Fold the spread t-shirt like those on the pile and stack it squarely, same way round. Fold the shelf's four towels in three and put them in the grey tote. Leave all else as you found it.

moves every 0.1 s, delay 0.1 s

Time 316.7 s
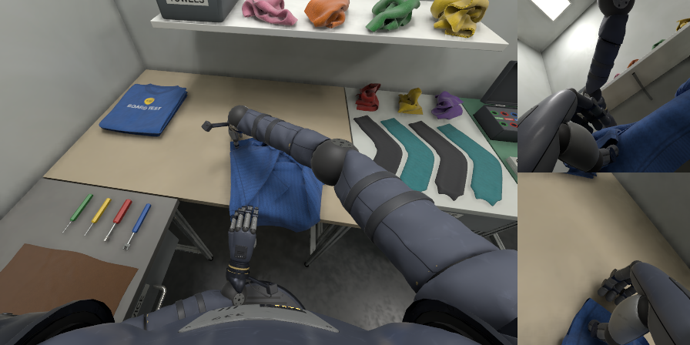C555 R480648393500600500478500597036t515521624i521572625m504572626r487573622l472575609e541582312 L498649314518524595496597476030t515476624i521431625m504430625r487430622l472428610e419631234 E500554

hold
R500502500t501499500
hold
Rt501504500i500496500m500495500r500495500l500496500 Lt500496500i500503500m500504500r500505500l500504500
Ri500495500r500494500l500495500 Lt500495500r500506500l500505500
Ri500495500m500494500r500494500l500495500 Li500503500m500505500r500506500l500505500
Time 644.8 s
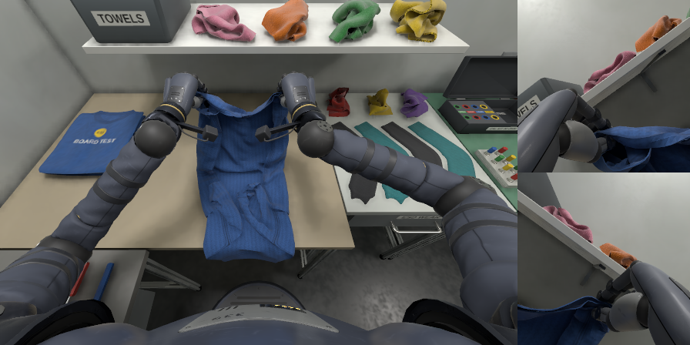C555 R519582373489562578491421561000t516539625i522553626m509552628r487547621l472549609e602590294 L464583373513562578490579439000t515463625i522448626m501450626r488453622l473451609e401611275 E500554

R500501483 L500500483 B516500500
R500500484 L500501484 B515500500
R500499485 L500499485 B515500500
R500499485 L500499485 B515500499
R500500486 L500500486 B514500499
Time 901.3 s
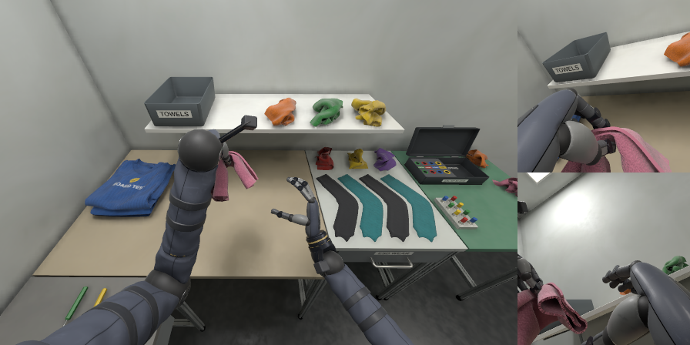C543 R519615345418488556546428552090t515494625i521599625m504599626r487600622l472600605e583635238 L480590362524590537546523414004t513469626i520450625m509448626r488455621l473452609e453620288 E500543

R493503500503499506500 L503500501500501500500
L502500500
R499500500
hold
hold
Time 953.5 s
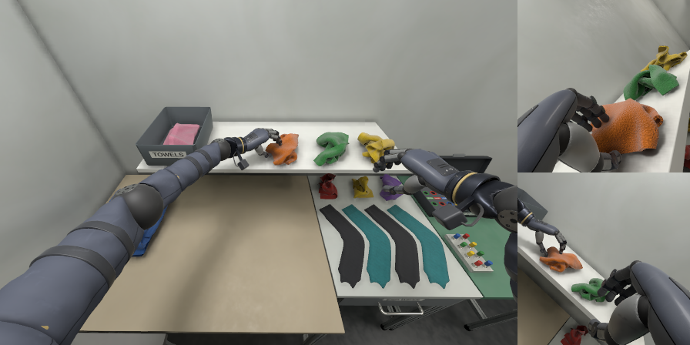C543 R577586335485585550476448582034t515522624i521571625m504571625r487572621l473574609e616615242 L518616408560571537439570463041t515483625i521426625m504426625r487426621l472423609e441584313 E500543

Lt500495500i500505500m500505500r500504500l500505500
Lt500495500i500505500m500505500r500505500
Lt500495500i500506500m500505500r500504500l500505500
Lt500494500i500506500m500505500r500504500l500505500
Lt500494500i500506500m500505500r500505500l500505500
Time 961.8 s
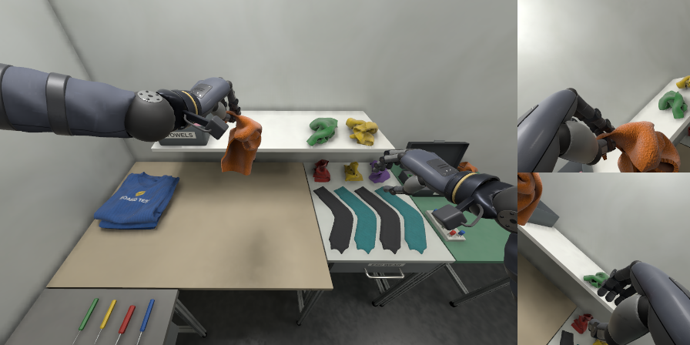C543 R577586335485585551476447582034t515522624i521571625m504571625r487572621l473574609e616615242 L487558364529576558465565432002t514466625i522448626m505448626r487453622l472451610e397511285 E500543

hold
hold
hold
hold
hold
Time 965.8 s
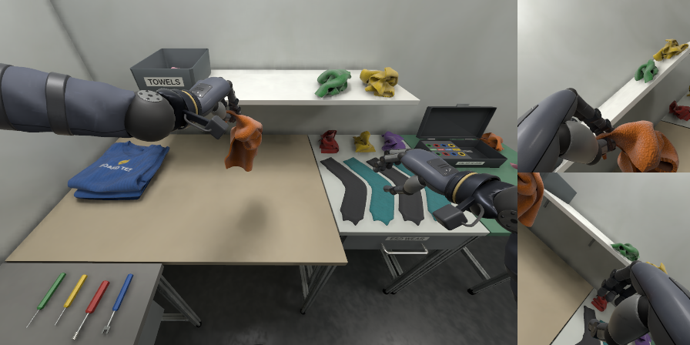C543 R577586335485585550476448582034t515522624i521571625m504571625r487572621l473574609e616615242 L487558364529576558465564432002t514466625i522448626m505448626r487453622l472451610e397511285 E500543

hold
hold
hold
hold
hold
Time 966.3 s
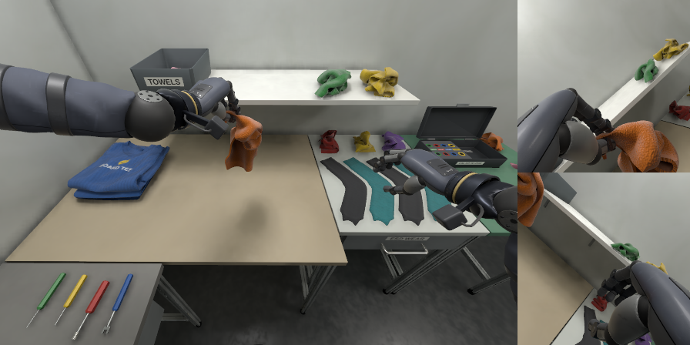C543 R577586335485585550476448582034t515522624i521571625m504571625r487572621l473574609e616615242 L487559364529576558465564432002t514466625i522448626m505448626r487453622l472451610e397511285 E500543

hold
hold
hold
hold
hold
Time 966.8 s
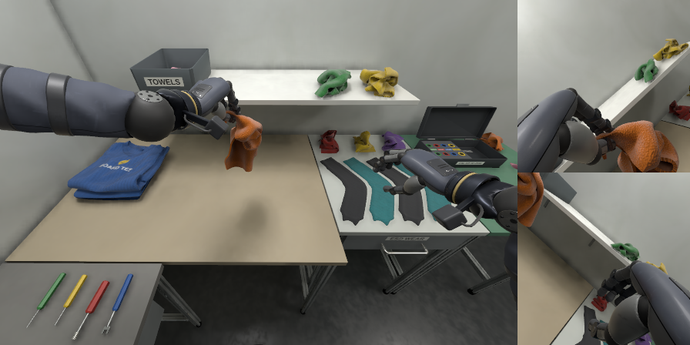C543 R577586335485585550476448582034t515522624i521571625m504571625r487572621l473574609e616615242 L487559364529576558465564432002t514466625i522448626m505448626r487453622l472451610e397511285 E500543

hold
hold
hold
hold
hold
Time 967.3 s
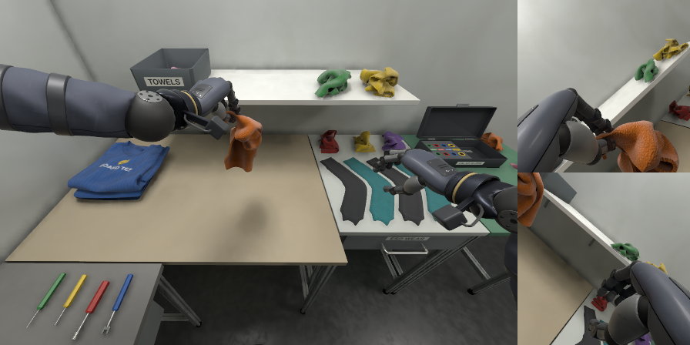C543 R577586335485585550476448582034t515522624i521571625m504571625r487572621l473574609e616615242 L487559364529576558465564432002t514466625i522448626m505448626r487453622l472451610e397511285 E500543

hold
hold
hold
hold
hold
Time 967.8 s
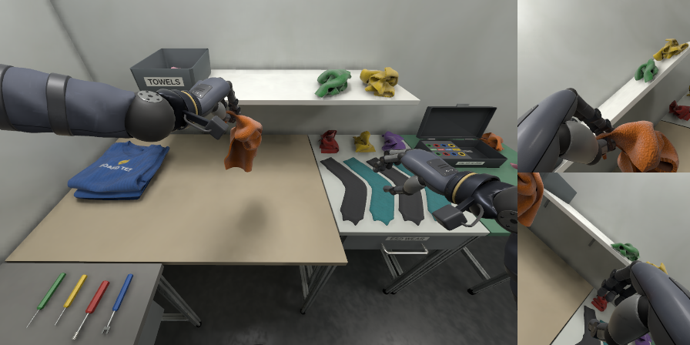C543 R577586335485585550476448582034t515522624i521571625m504571625r487572621l473574609e616615242 L487559364529576558465564432002t514466625i522448626m505448626r487453622l472451610e397511285 E500543

hold
hold
hold
hold
R497500503500498501500
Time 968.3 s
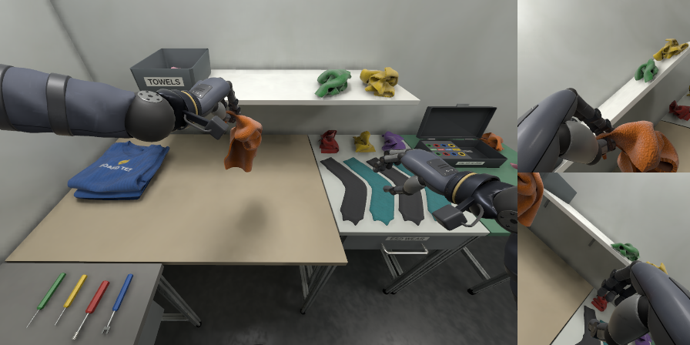C543 R577586335485585550476448582034t515522624i521571625m504571625r487572621l473574609e616615242 L487559364529576558465564432002t514466625i522448626m505448626r487453622l472451610e397511285 E500543

R493500507501496503500
R488499511502493505500
R483500515502490507500
R480499518502488509500
R478499520503487510500
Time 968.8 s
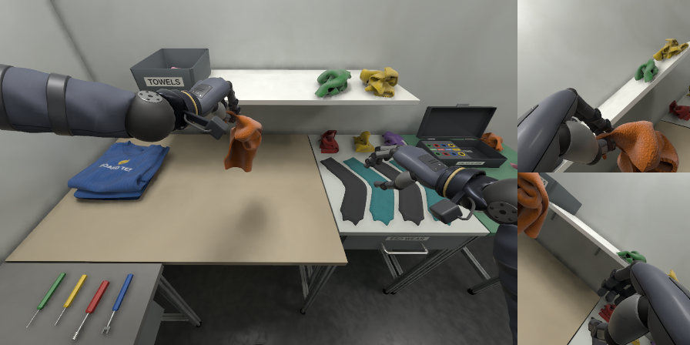C543 R572586339475583550472445578034t515522624i521571625m504571625r487572621l473574609e615615245 L487559364529576558465564432002t514466625i522448626m505448626r487453622l472451610e397511285 E500543

R476499522503486510500
R476499522503486510500
R476499522503486510500
R476500522503486510500
R476500522503486510500e477507527
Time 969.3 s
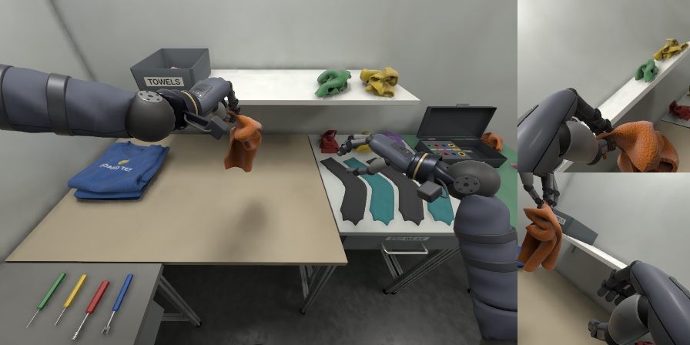C543 R560585350451575544464436568034t515522624i521571625m504571625r487572621l473574609e609617257 L487559364529576558465564432002t514466625i522448626m505448626r487453622l472451610e397511285 E500543

R476499522503486510500
R476499522503486510500
R477500522503487509500
R479500520503488509500
R481500517502489508500
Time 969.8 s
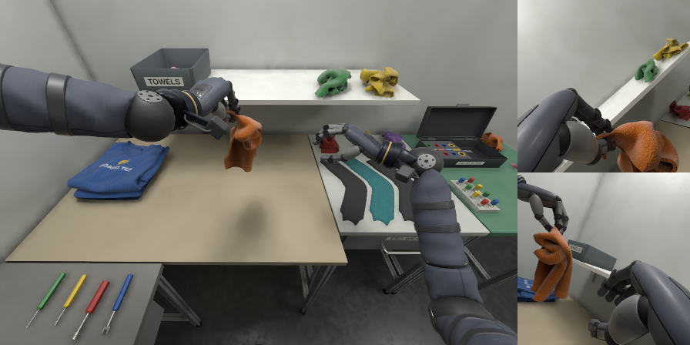C543 R546584361427561531461426554034t515522624i521571625m504571625r487572621l473574609e596619273 L487559364529576558465564432002t515466625i522448626m505448626r487453622l472451610e397511285 E500543

R485500513502492506500
R491499508501495504500
R496500504
hold
hold
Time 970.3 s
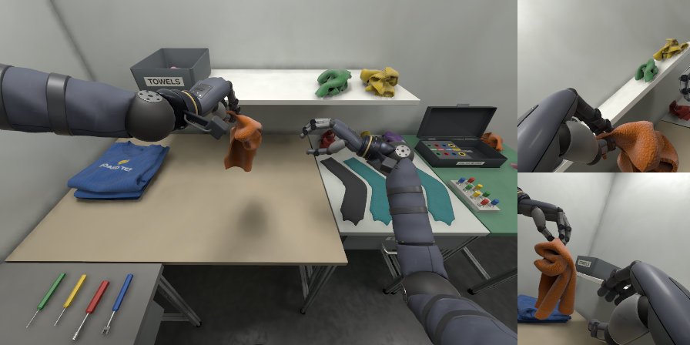C543 R537584369417551521462420545034t515522624i521571625m504571625r487572621l473574609e588618281 L487559364529577558465564432002t515466625i522448626m505448626r487453622l472451610e397511285 E500543

hold
hold
hold
hold
hold
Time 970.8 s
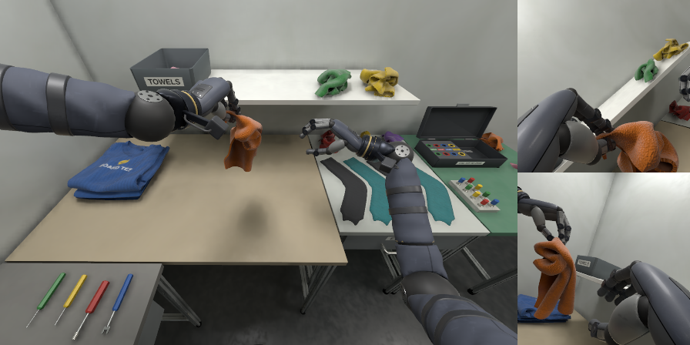C543 R537584369417551521462420546034t515522624i521571625m504571625r487572621l473574609e588618281 L487559364529577558465564432002t515466625i522448626m505448626r487453622l472451610e397511285 E500543

hold
hold
hold
hold
hold
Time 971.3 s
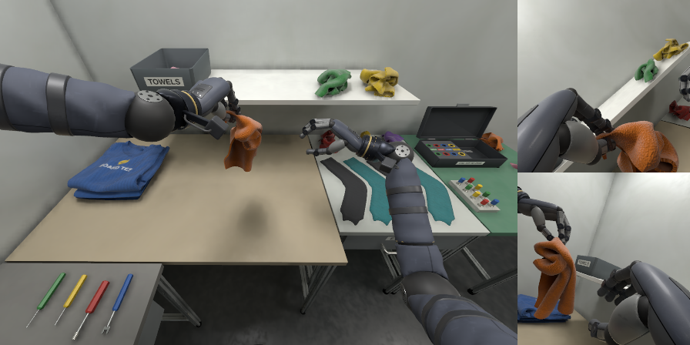C543 R537584369417552521462420546034t515522624i521571625m504571625r487572621l473574609e588618281 L487559364529577558465564432002t515466625i522448626m505448626r487453622l472451610e397511285 E500543

hold
hold
L500478500e499493492
L500465500e497492489
R500499499 L500498499e492513504
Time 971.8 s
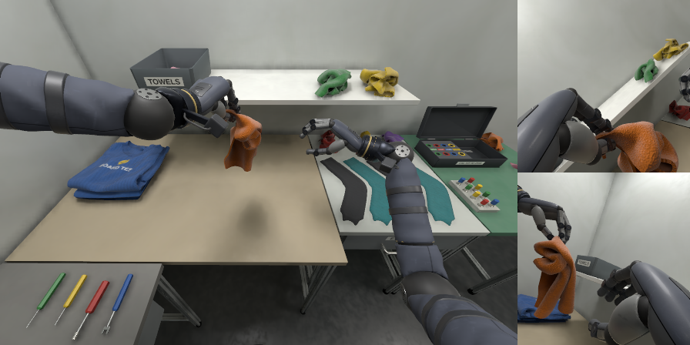C543 R537584369417552521462420546034t515522624i521571625m504571625r487572621l473574609e588618281 L487558364529577557465564432002t515466625i522448626m505448626r487453622l472451610e397510284 E500543

L500547498e491538523
L500573501e493551531
L499575503e496551528
L500525500e499517509
L501447498e502465481
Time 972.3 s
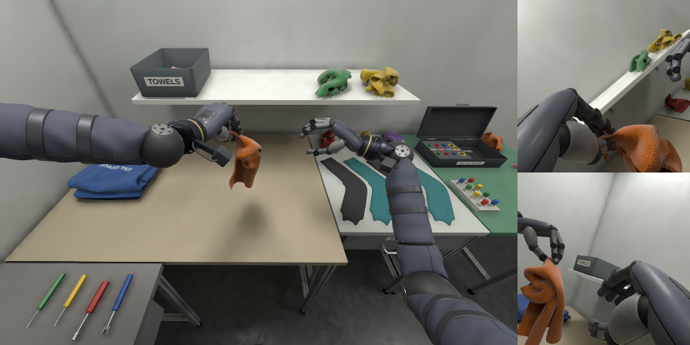C543 R537584369417552521462420546034t515522624i521571625m504571625r487572621l473574609e588618281 L487572364528577558465564432002t515466625i522448626m505448626r487453622l472451610e393528293 E500543

L501400497e507434461
L502459495e503473484
L501553498e496535521
L498596505e494563536
L497528506e498518509
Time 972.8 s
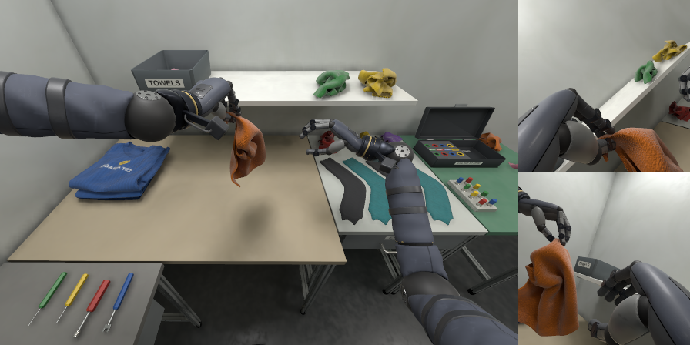C543 R537584369417551522462419545034t515522624i521571625m504571625r487572621l473574609e587618283 L487564364528576558465565432002t515466625i522448626m505448626r487453622l472451610e393520291 E500543

L499446500e502464479
L503436492e503460477
L504473491e502484490
Le501498499
hold
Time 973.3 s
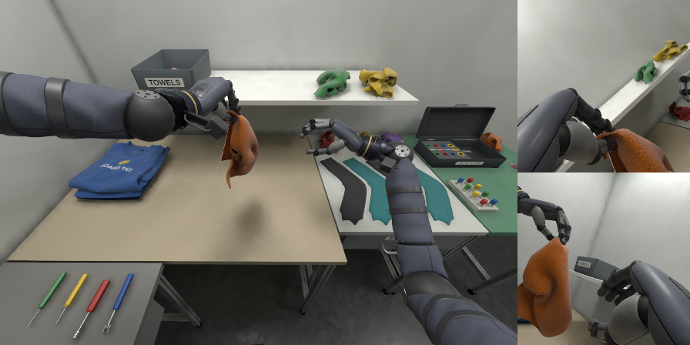C543 R537583369417551521462419545034t515522624i521571625m504571625r487572621l473574609e587618283 L487557364529576558465565432002t515466625i522448626m505448626r487453621l472451610e393516288 E500543

hold
hold
hold
hold
L500500500
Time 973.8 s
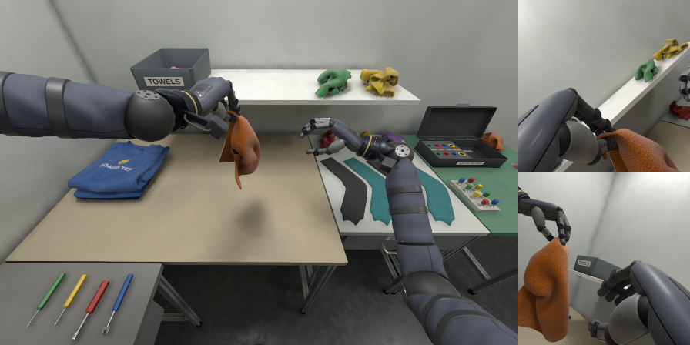C543 R537584369417551521462420546034t515522624i521571625m504571625r487572621l473574609e588618282 L487558364529576558465564432002t514466625i522448626m505448626r487453621l472451610e394516287 E500543

L500500500
hold
hold
hold
hold
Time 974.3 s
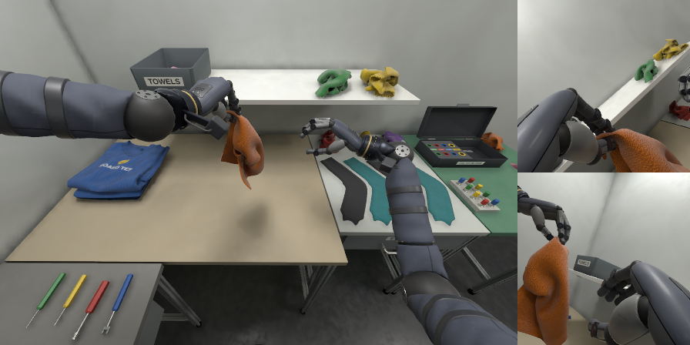C543 R537584369417552521462420546034t515522624i521571625m504571625r487572621l473574609e588618281 L488558363529576558465564432002t514466625i522448626m505448626r487453621l472451610e394516286 E500543

hold
hold
hold
hold
hold
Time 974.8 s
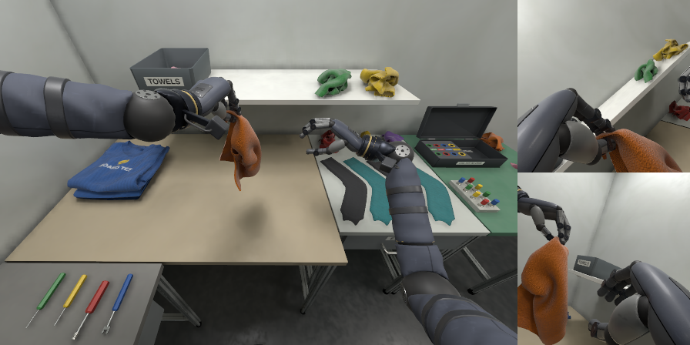C543 R537584369417552521462420546034t515522624i521571625m504571625r487572621l473574609e588618281 L488558363529577558465564432002t514466625i522448626m505448626r487453621l472451610e394516286 E500543

hold
hold
hold
hold
hold
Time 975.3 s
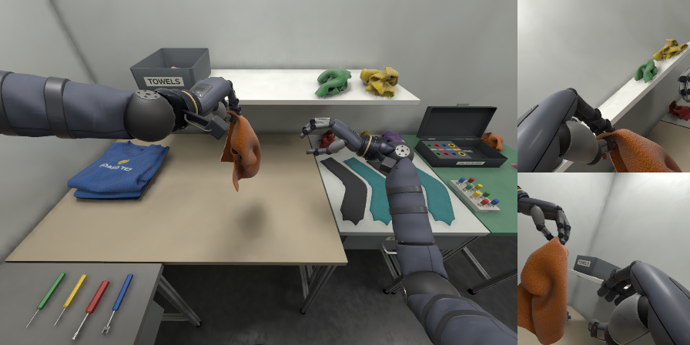C543 R537584369417552521462420546034t515522624i521571625m504571625r487572621l473574609e588618281 L488558363529577558465564432002t514466625i522448626m505448626r487453621l472451610e394516286 E500543

hold
hold
hold
hold
hold
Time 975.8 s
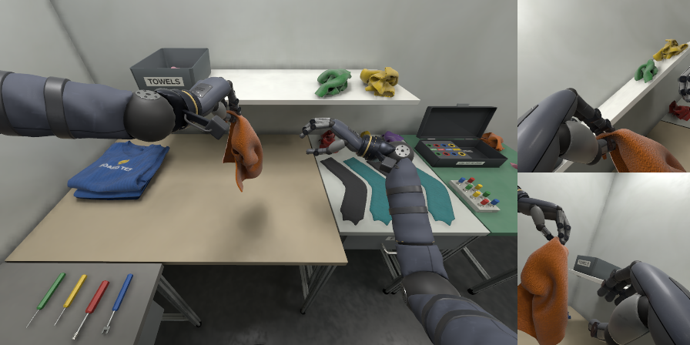C543 R537584369417552521462420546034t515522624i521571625m504571625r487572621l473574609e588618281 L488558363529577558465564432002t514466625i522448626m505448626r487453621l472451610e394516286 E500543

hold
hold
hold
hold
hold
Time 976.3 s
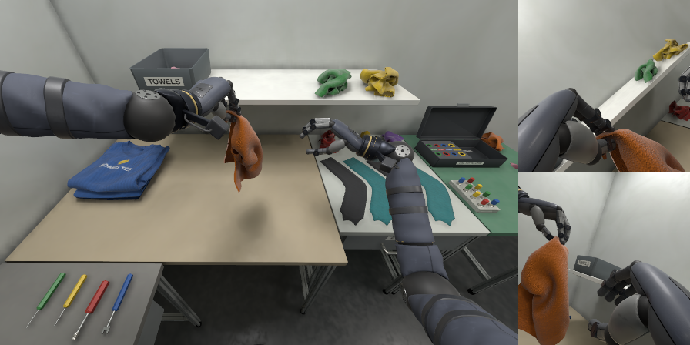C543 R537584369417552521462420546034t515522624i521571625m504571625r487572621l473574609e588618281 L488558363529577558465564432002t514466625i522448626m505448626r487453621l472451610e394516286 E500543

hold
hold
hold
hold
hold
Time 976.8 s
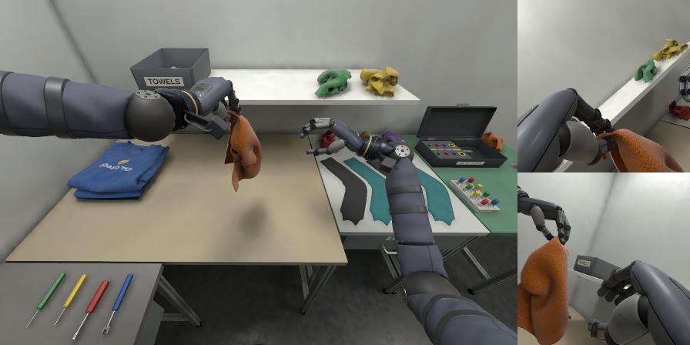C543 R537584369417552521462420546034t515522624i521571625m504571625r487572621l473574609e588618281 L488558363529577558465564432002t514466625i522448626m505448626r487453621l472451610e394516286 E500543

hold
hold
hold
hold
hold
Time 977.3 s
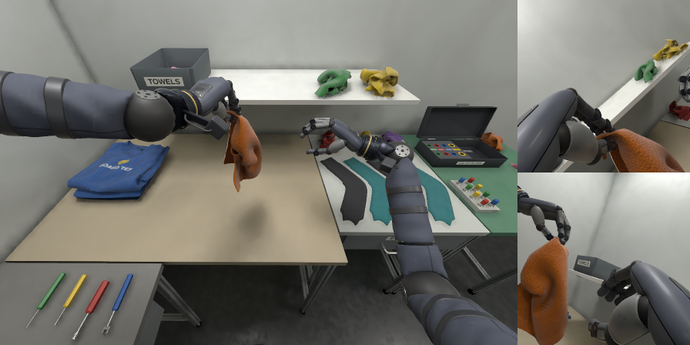C543 R537584369417552521462420546034t515522624i521571625m504571625r487572621l473574609e588618281 L488558363529577558465564432002t514466625i522448626m505448626r487453621l472451610e394516286 E500543

hold
hold
hold
hold
hold
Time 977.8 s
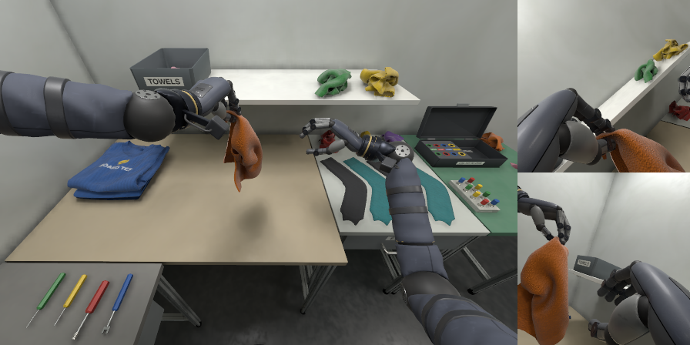C543 R537584369417552521462420546034t515522624i521571625m504571625r487572621l473574609e588618281 L488558363529577558465564432002t514466625i522448626m505448626r487453621l472451610e394516286 E500543

hold
hold
hold
hold
hold
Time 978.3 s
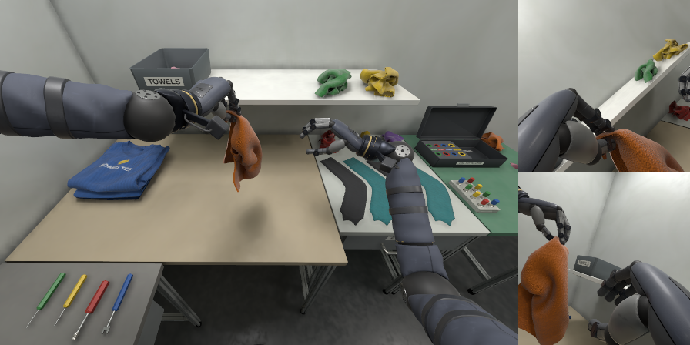C543 R537584369417552521462420546034t515522624i521571625m504571625r487572621l473574609e588618281 L488558363529577558465564432002t514466625i522448626m505448626r487453621l472451610e394516286 E500543

hold
hold
hold
hold
hold
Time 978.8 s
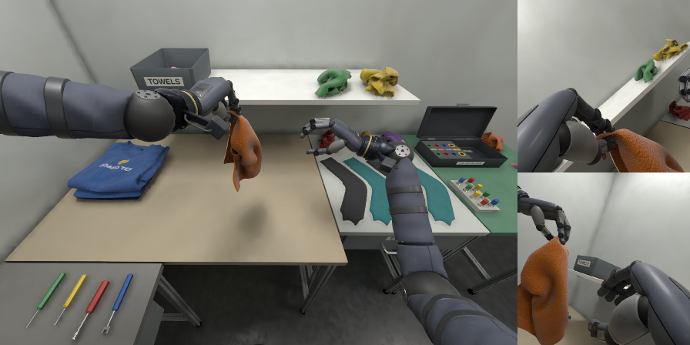C543 R537584369417552521462420546034t515522624i521571625m504571625r487572621l473574609e588618281 L488558363529577558465564432003t514466625i522448626m505448626r487453621l472451610e394516286 E500543

hold
hold
hold
hold
hold
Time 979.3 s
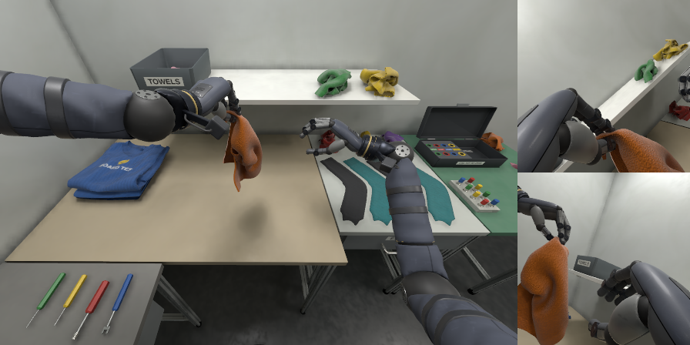C543 R537584369417552521462420546034t515522624i521571625m504571625r487572621l473574609e588618281 L488558363529577558465564432003t514466625i522448626m505448626r487453621l472451610e394516286 E500543

hold
L500466500
L500446500e508465475
L500500498e501498499
L500577498e492549533
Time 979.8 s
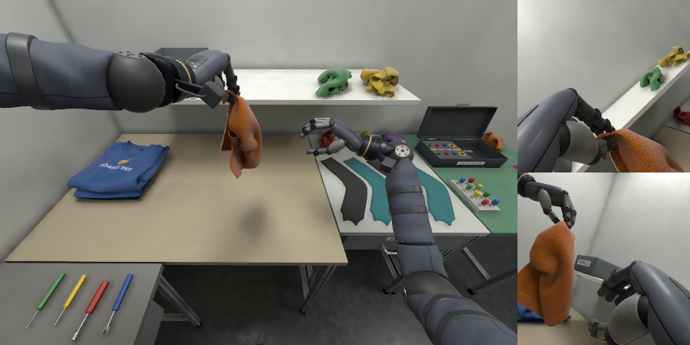C543 R537584369417552521462420546034t515522624i521571625m504571625r487572621l473574609e588618281 L488546363529576558465564432003t514466625i522448626m505448626r487453621l472451610e396508281 E500543

L499594502e491562539
L498513504e498509505
L499424501e506451469
L503409493e510443462
L504495491e501498499
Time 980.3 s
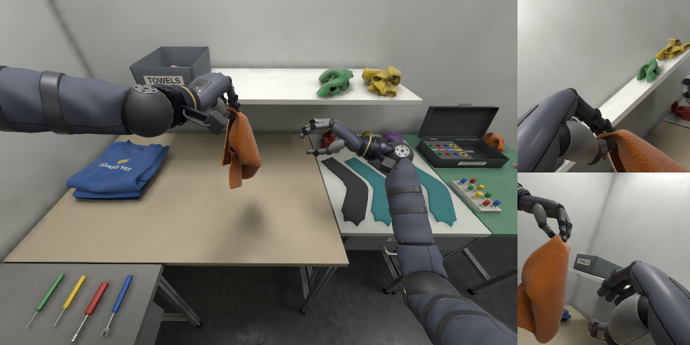C544 R537585368417552521462420546034t515522624i521571625m504571625r487572621l473574609e589617279 L487557364529577557466564432003t514466625i522448626m505448626r487453621l472451610e395515284 E500543

L501583500e492553535
L496585508e493555534
L496497507e499497497
L500412498e508443464
L505421489
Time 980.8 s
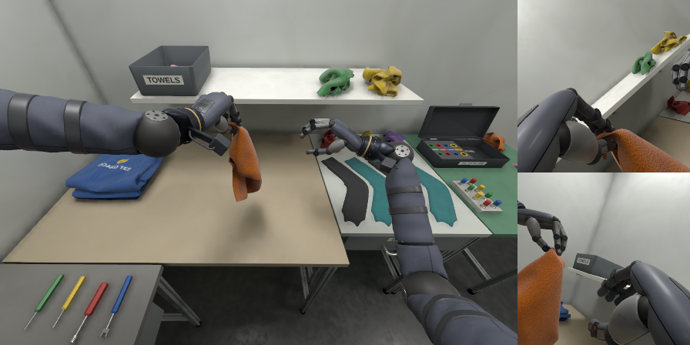C544 R538585368417552521461420546034t515522624i521571625m504571625r487572621l473574609e590617278 L488561363529577557466564431002t514466625i522448626m505448626r487453621l472451610e395521287 E500543

L505514490e498511507
L499595502e492561539
L495579510
L496494506
L502446495e502466480
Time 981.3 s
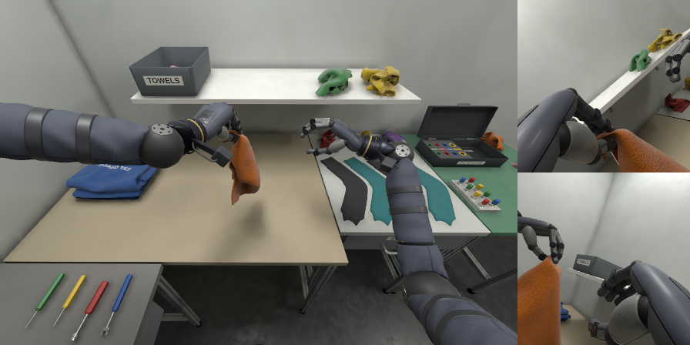C544 R538585368417552521462420546034t515522624i521571625m504571625r487572621l473574609e589617278 L488572363529577557466564431002t515466625i522448626m505448626r487454621l472451610e395525289 E500543

L505460488e503475486
Le502492496
hold
hold
hold
